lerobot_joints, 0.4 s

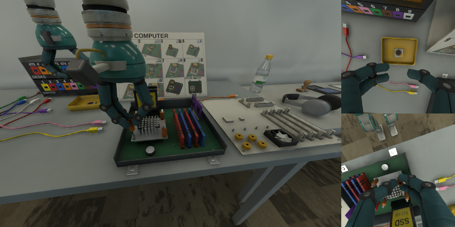R joints 101 28 -85 95 90 -78 13, 409 44 88, 1 0 -100, 26 97 0, 2, tips 0 -10 145, 12 9 146, -12 9 147. L joints 91 46 -70 52 -94 84 -62, 647 263 126, 9 1 -100, 6 -100 -1, 33, tips 0 26 130, 12 -24 131, -12 -25 131. Torso joints 467. Base. Head -8 33. Camera 196 -13 235, 83 -12 -54, -14 -99 0
{"right_j1.pos": 101.3, "right_j2.pos": 28.0, "right_j3.pos": -84.9, "right_j4.pos": 95.4, "right_j5.pos": 90.0, "right_j6.pos": -78.2, "right_j7.pos": 13.4, "right_grip.pos": 1, "right_thumb_x.pos": 0.0, "right_thumb_y.pos": -9.7, "right_thumb_z.pos": 145.1, "right_index_x.pos": 11.5, "right_index_y.pos": 9.0, "right_index_z.pos": 146.3, "right_middle_x.pos": -11.5, "right_middle_y.pos": 9.4, "right_middle_z.pos": 146.5, "left_j1.pos": 91.3, "left_j2.pos": 46.1, "left_j3.pos": -70.1, "left_j4.pos": 51.8, "left_j5.pos": -94.0, "left_j6.pos": 84.3, "left_j7.pos": -61.6, "left_grip.pos": 26, "left_thumb_x.pos": 0.0, "left_thumb_y.pos": 26.0, "left_thumb_z.pos": 130.1, "left_index_x.pos": 11.5, "left_index_y.pos": -24.5, "left_index_z.pos": 130.7, "left_middle_x.pos": -11.5, "left_middle_y.pos": -24.6, "left_middle_z.pos": 130.9, "t1.pos": 466.7, "forward.pos": 0.0, "left.pos": 0.0, "turn_left.pos": 0.0, "pan.pos": -8.1, "tilt.pos": 32.9}

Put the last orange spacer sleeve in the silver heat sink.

{"right_j1.pos": 100.4, "right_j2.pos": 27.7, "right_j3.pos": -85.6, "right_j4.pos": 95.1, "right_j5.pos": 88.9, "right_j6.pos": -77.5, "right_j7.pos": 13.4, "right_grip.pos": 1, "right_thumb_x.pos": 0.0, "right_thumb_y.pos": -9.7, "right_thumb_z.pos": 144.1, "right_index_x.pos": 11.5, "right_index_y.pos": 9.9, "right_index_z.pos": 146.3, "right_middle_x.pos": -11.5, "right_middle_y.pos": 8.6, "right_middle_z.pos": 146.1, "left_j1.pos": 91.3, "left_j2.pos": 46.1, "left_j3.pos": -70.1, "left_j4.pos": 51.7, "left_j5.pos": -94.0, "left_j6.pos": 84.3, "left_j7.pos": -61.6, "left_grip.pos": 26, "left_thumb_x.pos": 0.0, "left_thumb_y.pos": 26.3, "left_thumb_z.pos": 130.1, "left_index_x.pos": 11.5, "left_index_y.pos": -24.1, "left_index_z.pos": 130.8, "left_middle_x.pos": -11.5, "left_middle_y.pos": -24.1, "left_middle_z.pos": 130.8, "t1.pos": 466.6, "forward.pos": 0.0, "left.pos": -0.2, "turn_left.pos": 0.0, "pan.pos": -8.1, "tilt.pos": 32.9}
